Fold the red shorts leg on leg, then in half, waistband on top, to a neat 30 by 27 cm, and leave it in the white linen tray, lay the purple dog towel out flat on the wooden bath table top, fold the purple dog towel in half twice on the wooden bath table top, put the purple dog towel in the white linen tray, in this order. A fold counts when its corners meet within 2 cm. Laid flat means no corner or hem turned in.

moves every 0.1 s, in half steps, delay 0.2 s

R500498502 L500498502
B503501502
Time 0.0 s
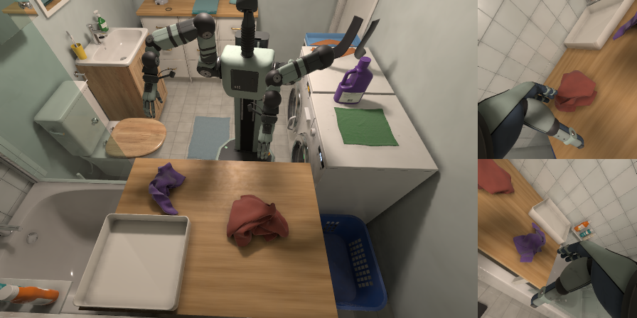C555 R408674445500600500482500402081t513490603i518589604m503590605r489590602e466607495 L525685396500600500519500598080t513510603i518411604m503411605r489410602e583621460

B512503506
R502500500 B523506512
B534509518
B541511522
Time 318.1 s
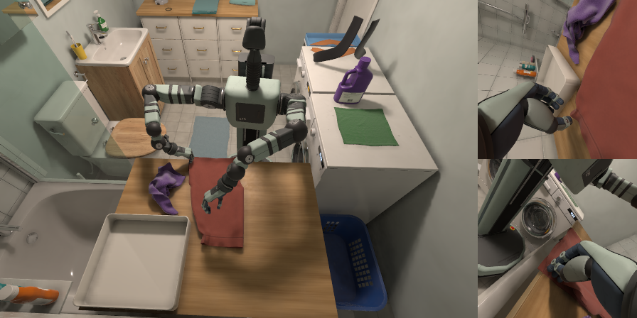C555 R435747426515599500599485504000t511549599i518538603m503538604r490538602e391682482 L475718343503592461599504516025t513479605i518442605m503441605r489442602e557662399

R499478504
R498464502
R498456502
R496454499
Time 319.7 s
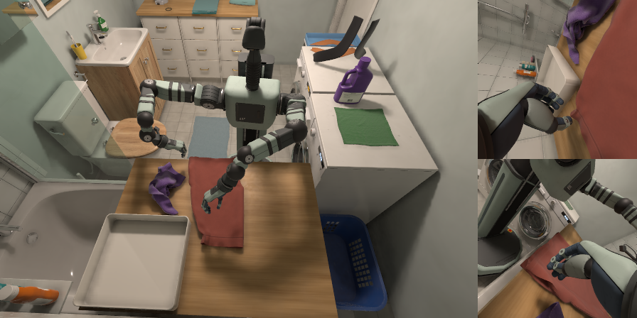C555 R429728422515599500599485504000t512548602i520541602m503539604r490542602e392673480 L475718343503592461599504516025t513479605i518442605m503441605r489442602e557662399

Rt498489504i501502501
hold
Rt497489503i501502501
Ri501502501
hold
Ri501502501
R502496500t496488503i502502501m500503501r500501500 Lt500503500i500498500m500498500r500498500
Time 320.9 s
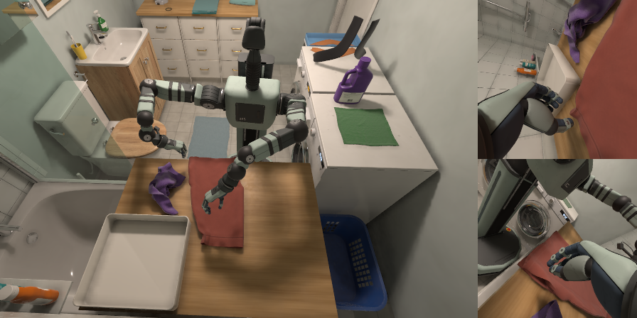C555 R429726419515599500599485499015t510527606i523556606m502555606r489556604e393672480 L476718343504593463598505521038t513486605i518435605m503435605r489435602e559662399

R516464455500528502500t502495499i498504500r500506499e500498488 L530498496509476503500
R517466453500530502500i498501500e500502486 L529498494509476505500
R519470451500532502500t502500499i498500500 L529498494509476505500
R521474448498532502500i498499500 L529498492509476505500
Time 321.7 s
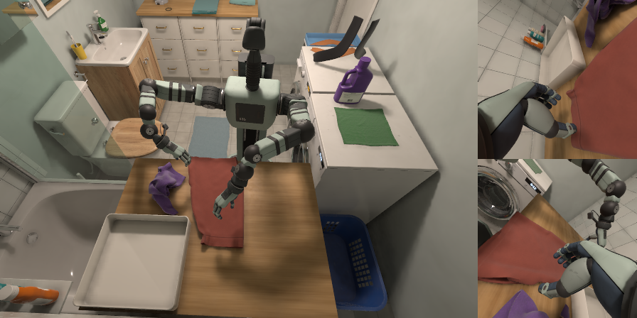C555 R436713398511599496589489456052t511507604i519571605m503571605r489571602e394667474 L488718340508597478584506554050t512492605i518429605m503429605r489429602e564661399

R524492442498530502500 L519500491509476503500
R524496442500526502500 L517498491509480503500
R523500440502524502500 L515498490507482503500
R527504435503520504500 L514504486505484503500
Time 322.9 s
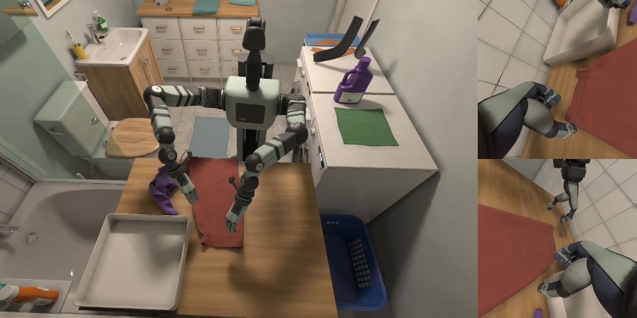C555 R452717353502600499555498417052t512507604i518571605m503571605r489571602e417655437 L497723329506600497556500583050t512492605i518429605m503429605r489429602e556667398

R534534420503518504500 L508526474505486503500
R534538418505518503500 L508530473507486503500
R534540418503518504500 L510530472507486503500
R531540426503516504500 L504522475503488504500
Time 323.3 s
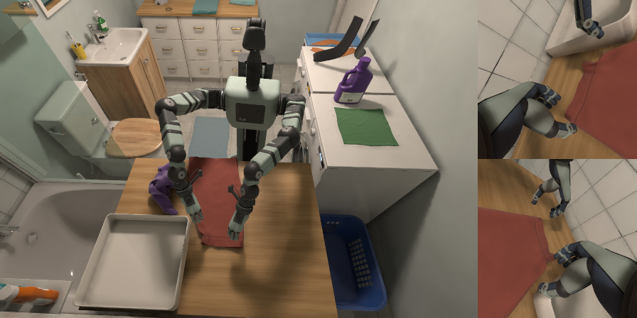C555 R460724335501600502543502410052t512507604i518571605m503571605r489571602e434661421 L499729322504600501546497589050t512492605i518429605m503429605r489429602e546673399

R525536440503514504500 L503514479500490502500
R519526455500512502500 L504508485500492500500
R516514469498508502500 L507508493
R510504488 L506506501500498500500
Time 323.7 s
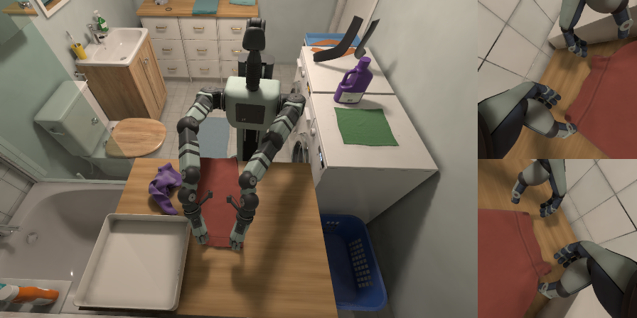C555 R466733320499600506533505406052t512507604i518571605m503571605r489571602e457676410 L498733316503600504539495592050t512492605i518429605m503429605r489429602e536683402

R504498501
hold
hold
hold
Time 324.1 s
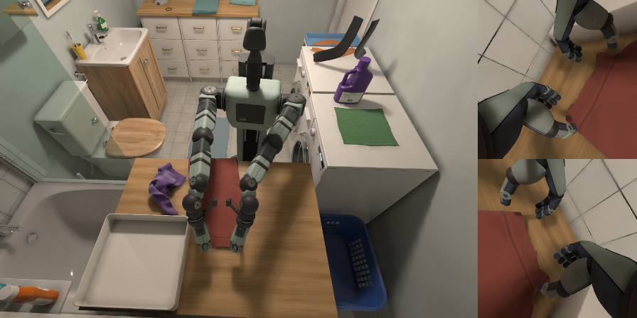C555 R468734316498600505531505405052t512507604i518571605m503571605r489571602e463683409 L499734315503600505538495592050t512492605i518429605m503429605r489429602e536684402

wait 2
Lt500499500i500498500m500498500r500498500
Lt502486500i500492500m500490500r500492500
Lt503477500
Lt502480500i500494500
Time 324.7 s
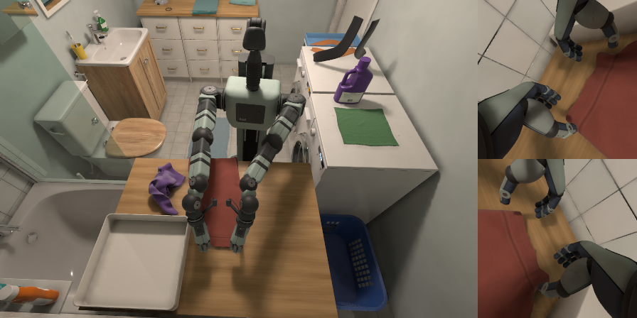C555 R468734316498600505531505405052t512507604i518571605m503571605r489571602e463683409 L499734315503600505538495592051t512492605i518429605m503429605r489428602e536684402

Li500495500
Li500496500
Li500497500
hold
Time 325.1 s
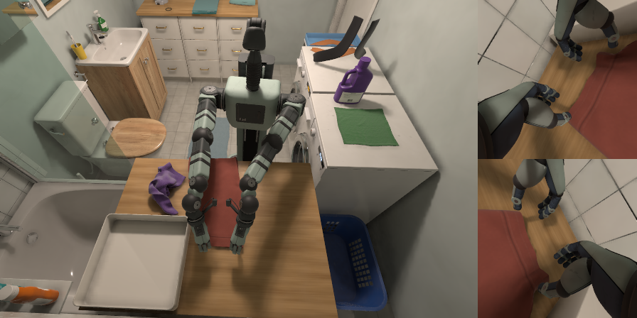C555 R468734316498600505531505405052t512507604i518571605m503571605r489571602e463683409 L499734315503600505538495592039t515471605i518420605m503420605r489421602e536684402

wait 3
Rt501507500i500507500m500507500r500507500
Rt503520501i499506501m500509500r500508500
Rt503522501i499506501m500508500
Rt502517500i500505500
Ri500505500
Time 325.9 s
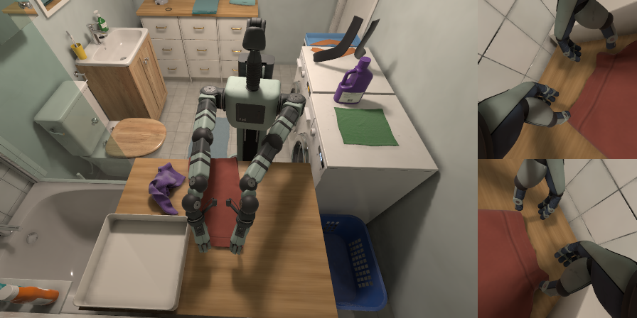C555 R467734316498600505531505405047t514518605i518577606m503578605r489578602e463682409 L499734315503600505538495592039t515470605i518417605m503419605r489421602e536684402

hold
hold
hold
hold
hold
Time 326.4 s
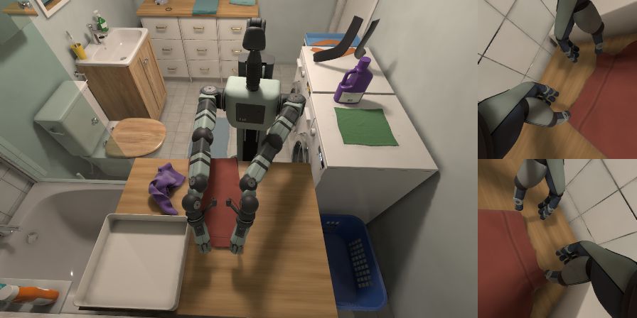C555 R467734316498600505531505405039t515530605i517583606m503580605r489579602e463683409 L499734315503600505538495592039t515470605i518417605m503419605r489421602e536684402

R501510510 L503510510e506498497
R500522512 L504522512e509496495
R500530516e476494502 L502532514e515492494
R501534518e472494502 L502538514
R500530516e482504501 L502534514
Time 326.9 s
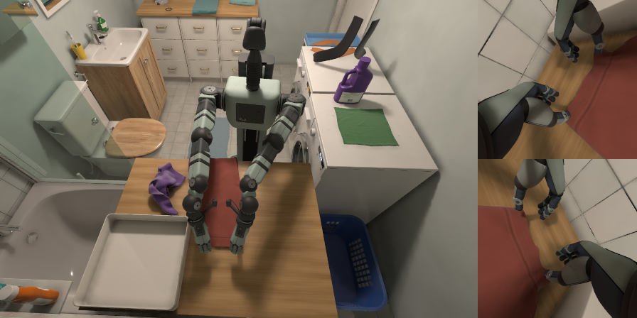C555 R468739317498600505530505405039t515530605i517583606m503581605r489579602e460681409 L499739316503600505538495592039t515470605i518417605m503419605r489421602e539682401

R500524512e492510499 L502526512
R501512508 L503514510
hold
hold
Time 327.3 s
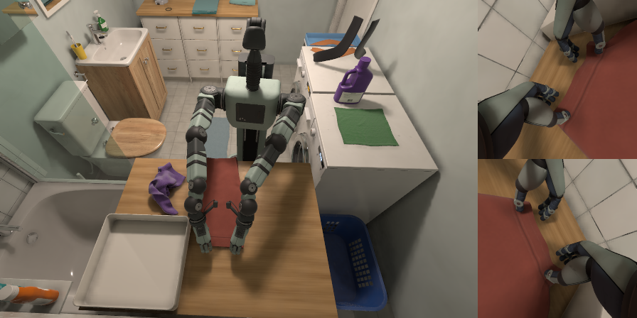C555 R467744318498600505530505405039t515530605i517583606m503581605r489579602e456681409 L498745317503600505538495592039t515470605i518417605m503419605r489421602e540683400

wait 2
R501500508 L505498507
R501500510 L503498510
R499498508
hold
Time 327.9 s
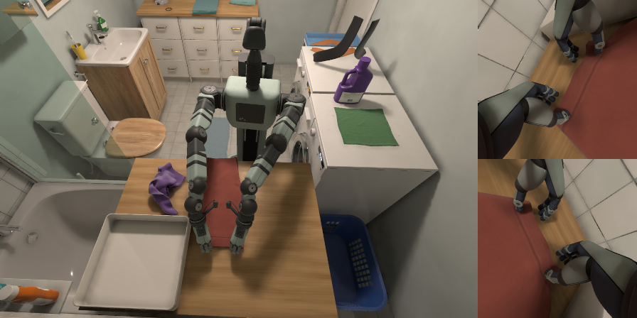C555 R467744319498600505530505405039t515530605i517583606m503581605r489579602e455680410 L498745318502600505538495592039t515470605i518417605m503419605r489421602e541681400

hold
hold
R503502506 L505504505
R501506506 L505508505
R501512506 L503512506
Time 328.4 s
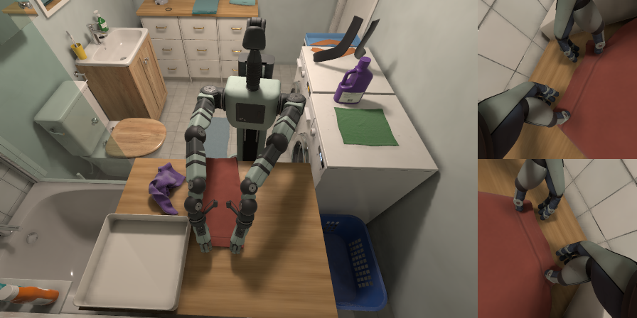C555 R467744319498600505530505405039t515531605i517583606m503581605r489579602e455680410 L498745318502600505538495592039t515470605i518417605m503419605r489421602e541682400

R501514506 L503512506
R501514506 L503512506
R501516506 L503512506
L503512504
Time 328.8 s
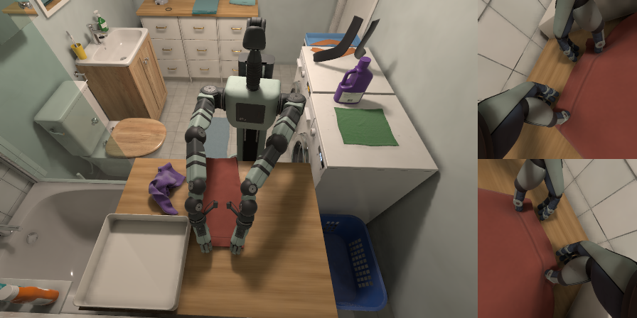C555 R467746319498600504530505405038t515531605i517583606m503581605r489579602e455682409 L499747318502600504538495593038t515469605i518417605m503419605r489421602e541683400

hold
hold
hold
hold
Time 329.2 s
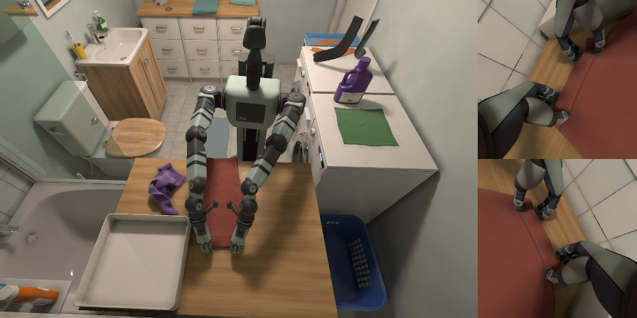C555 R467746319498600504530504405038t515532604i517583606m503581605r489579602e456682409 L499747318502600504538495593037t515469604i518417605m503419605r489421602e541684400

Li500508501m500513500r500512500
Li500519501m500514501r499516500
Li502517501m499513501r498516500
Li501516500m500512500r499514500
Li500514499m500513499r500513499
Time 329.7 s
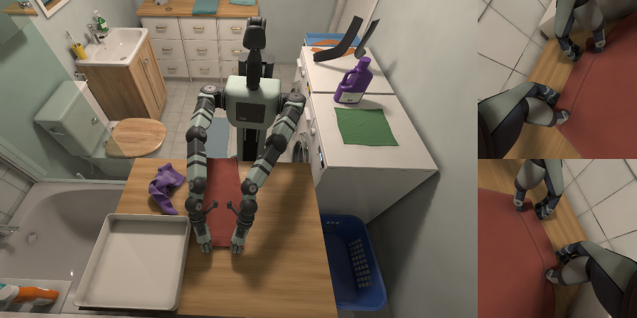C555 R467746319498600504530505405037t515532604i517583606m503581605r489579602e456682409 L499747318502600504538495593026t515469604i518429607m503431606r489433603e541684400

Li499513499m500513499r502513499
Li499513498m500513498r502513498
Li499512498m501513497r502511497
Li499511497m501511497
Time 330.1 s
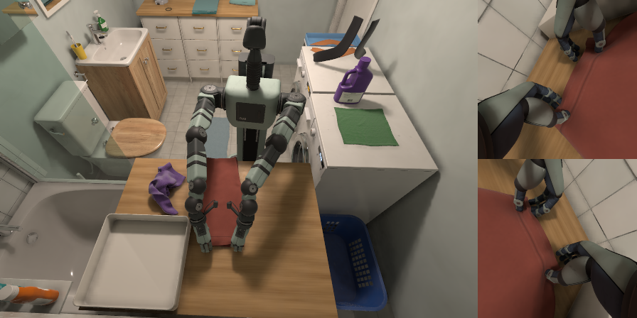C555 R467746319498600504530505405038t515532604i517583606m503581605r489579602e456682409 L499747318502600504538495593011t515469604i518445606m503445606r489449602e541684400

hold
Li500504499
hold
Ri500497500m500494500r500494500
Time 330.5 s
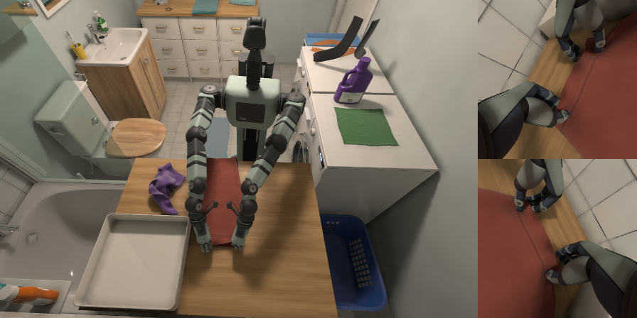C555 R467746319498600504530505405038t515531604i517583606m503581605r489579602e456682409 L499747318502600504538495593000t515469604i517455604m504457603r490457599e541684400

Ri500489501m500484500r500484500
Ri501481501m499488502r498487502
Ri502482500m499488501r498486501
Ri501484500m500488500r500487500
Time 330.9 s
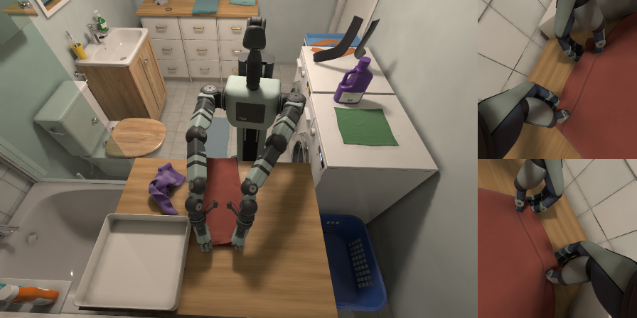C555 R467746319498600504530505405026t515531604i518573607m503569606r489567602e456682409 L499747318502600504538495593000t515469605i518456604m504458602r490457599e541684400

Ri500486499m501486498r501486498
Ri499487499m501486498r502486497
Ri499486497m501487497r502487497
R501516504i499486497m500487497
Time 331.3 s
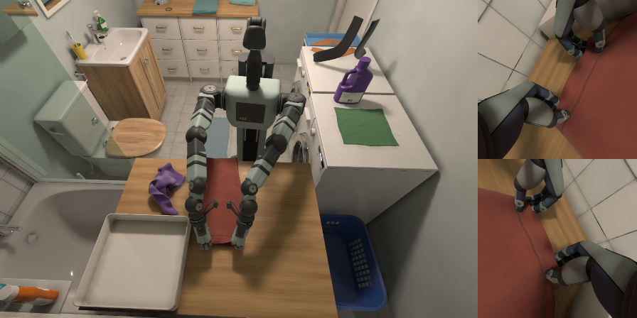C555 R467746319498600504530504405013t515531605i519555606m503556606r489551602e456682409 L499747318502600504538495593000t515469605i518456604m504458602r490457599e541684400

Rm500489497
hold
hold
hold
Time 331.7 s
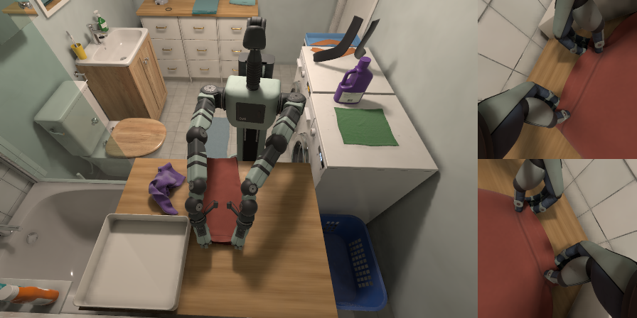C555 R467746319499600504530504405003t515529605i518545605m503544604r490543600e456683409 L499747318502600504538495593000t515469605i518456604m504458602r490457599e541684400

Rt497501500i500502501m500500502r499502502 Lt498497500i500500501m500499503r499498503
Rm500498502r499500502 Lt498495500i500502501m500500503r499500503
Rm500497501 Lm500501502
R499516506m500494500r500497501 Lt498499499i500505499m500504500r500505500
Rt498503499i500498499m500497498r500495500 Li500506499m500505500r500506499
Rt500519493i499489496m501493496 Lt498499499i500505499
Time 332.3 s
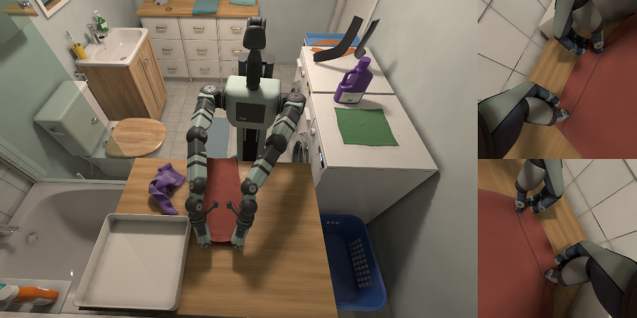C555 R467746319499600504530504405004t515530605i518548606m503545607r489543602e456683409 L499747318502600504538495592000t514468605i518455606m504458605r489456603e541684400

Rt503534482i498480491m502488493 Lt500480493i499509496m500503497
Rt505542472i498475486m502486492 Lt503465482i498518490m501507494
Rm502487492 Lt506455470i497525485m501510492
hold
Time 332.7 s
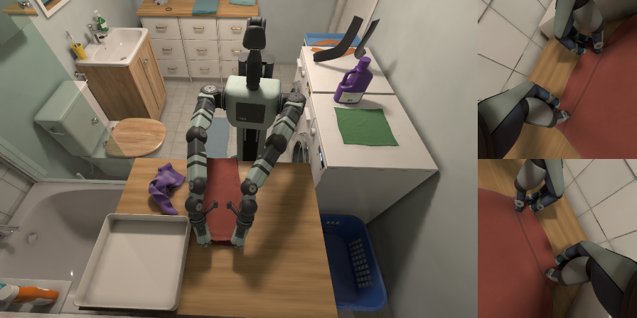C555 R467746319499600504530504405000t515533604i518546605m502542605r489539602e456682409 L499747318502600504538495593000t514468605i518457606m503461605r489460602e541684400

Ri498474485m502487492
Li497527484
Lm501510494
hold
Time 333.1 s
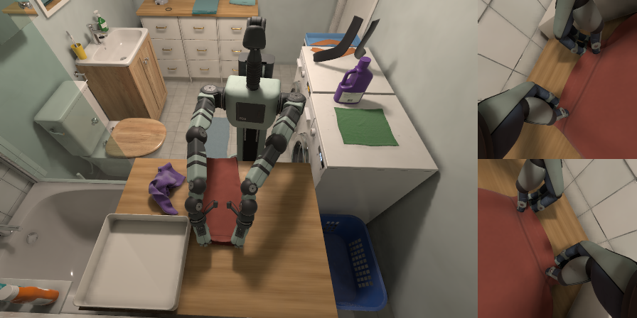C555 R467746319499600504530504405000t515534604i518546605m503541605r489539602e456683409 L499747318502600504538495592000t514466605i518456606m504462604r489461602e541684400

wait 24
R501508504 L503506504
R501500504 L503498504
R501488506 L503484506
R500474510 L503470508
R500460514 L502460514
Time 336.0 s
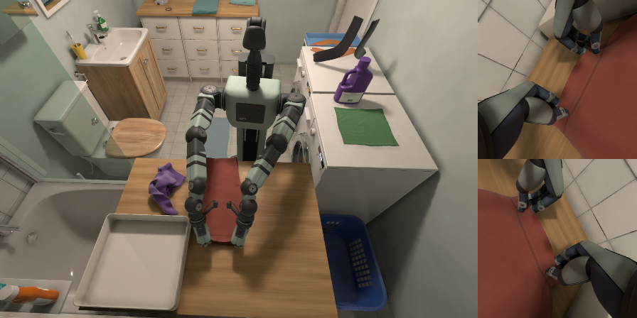C555 R467745319499600505531505405000t515534604i518546605m504540605r489539602e455681410 L499746318502600505538495592000t514465604i518456606m504462604r489461602e542682400

R500452516t505540472 L503454518
R501452518 L503452520
R501456522 L503454522
R502458524 L504456524
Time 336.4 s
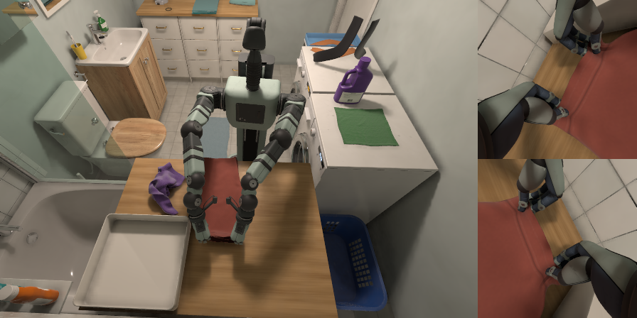C555 R467737321498600505530505405000t515534604i518546605m504540605r489539602e452674411 L499738320502600504538495593000t514465604i518456606m504462604r489461602e544675400

R502458526 L504458526
R502460528 L502460528
R502462528498498500500 L504464528498500500500
R502464530496498499500 L502466530496500503500
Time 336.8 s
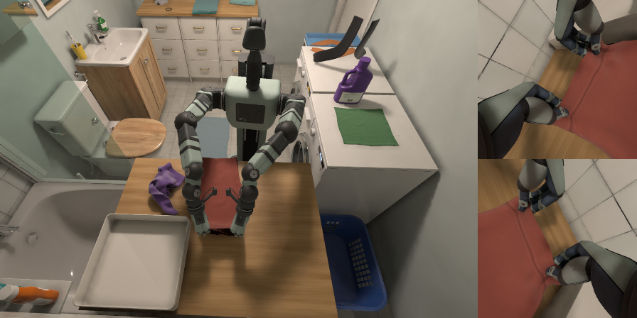C555 R467727326499600505530505405000t515534604i518546605m504540605r489539602e446663416 L499728325502600504537495593000t514465604i518456606m504462604r489461602e549663401

R501466532496500499500 L503466532496502503500
R501468536496500499500 L503466536494502503500
R504470538496500499500 L504468538494500503500
R504470538493500497500e465484525 L504470540494500503500
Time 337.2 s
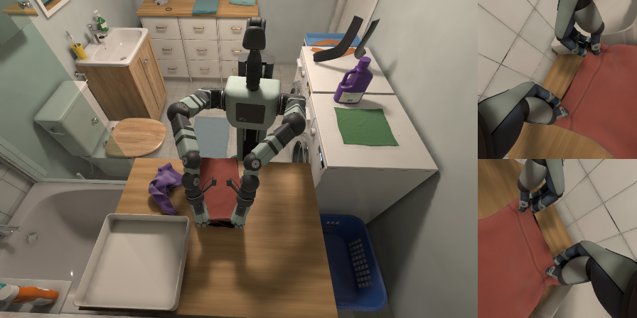C555 R467720333499600501531501405000t515534604i518546605m504540605r489539602e439656421 L499721332501600501538499592000t514465604i518456606m504462604r489461602e556654403

R502472540e466488527 L504474540494500501500
R500478538496500499500 L502476538496500501500
R503480534496500499500 L501480534496500503500e519488505
R504484528 L504486526
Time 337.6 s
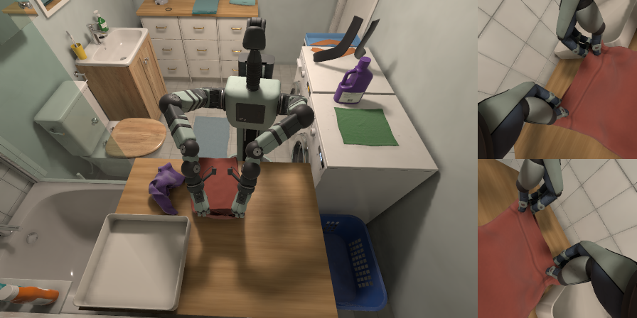C555 R468715341501600497531497405000t515534604i518546605m504540605r489539602e431652428 L499715340499600497538503593000t514465604i518456606m504462604r489461602e562647407

R503490520498500500500 L505490519
L504494512500500500500
R501498504
Ri498473485
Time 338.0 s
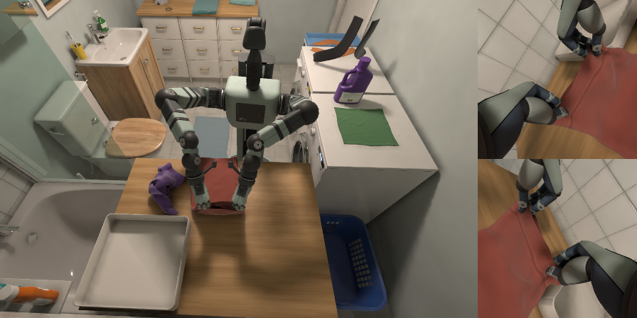C555 R468712345501600495531495405000t515534604i518546605m504540605r489539602e428650431 L500713344498600496538504593000t514465604i518456606m504462604r489461602e565645408

hold
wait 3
R502498502 L500500500
R502498500 L500500498
hold
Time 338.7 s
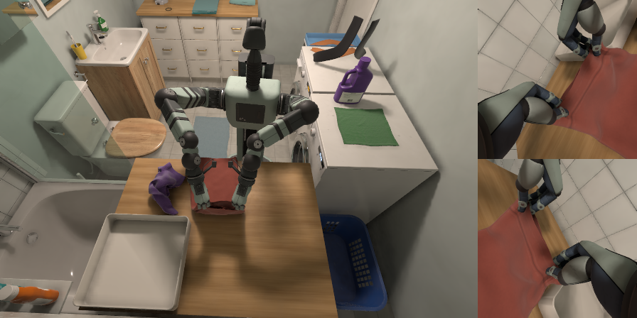C555 R468712345501600495531495405000t515535604i518546606m504540605r489539602e428650431 L500713344498600496538504593000t514465604i518456606m504462604r489461602e564645408

hold
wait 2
B498500500
B490499500
L503496504498500500500 B476497500
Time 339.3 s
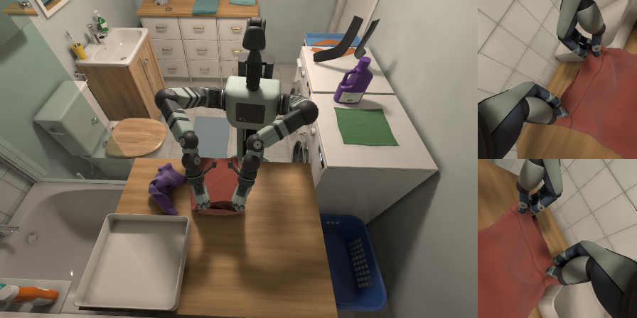C555 R468712345501600495531495405000t515535604i518546606m504540605r489539602e428650431 L499713343498600496538504592000t514465604i518456606m504462604r489461602e564645408

B462496500
B451495500
B444494499
B443494500
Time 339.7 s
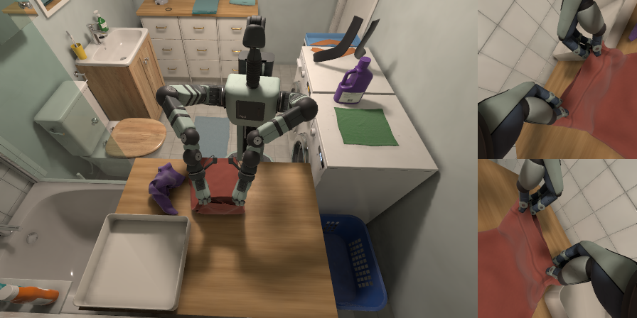C555 R468713356501600496531495405000t515535604i518546606m504540605r489539602e428649447 L500713355498600496538505592000t514465604i518456606m504462604r489461602e565645423

L500504498 B446495500
B454495500
B465496500
B479498500
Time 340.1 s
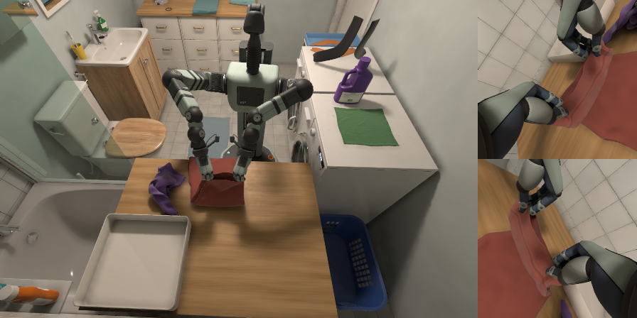C555 R469712382502600495531495405000t515535604i518546606m504540605r489539602e430650470 L501713381498600495538505592000t514465604i518456606m504462604r489461602e565645447

B492499500
hold
hold
hold
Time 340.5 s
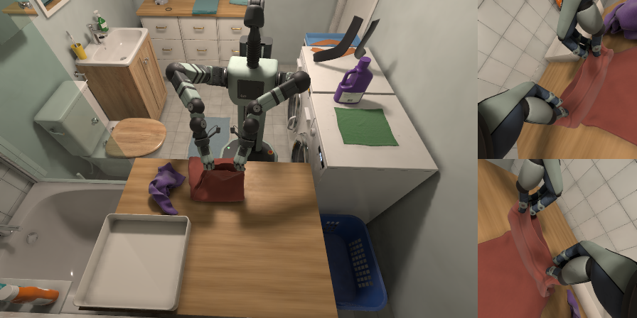C555 R469712390501600495531495405000t515535604i518546606m504540605r489539602e430650475 L501713388498600495538505592000t514465604i518456606m504462604r489461602e565646452

hold
hold
hold
hold
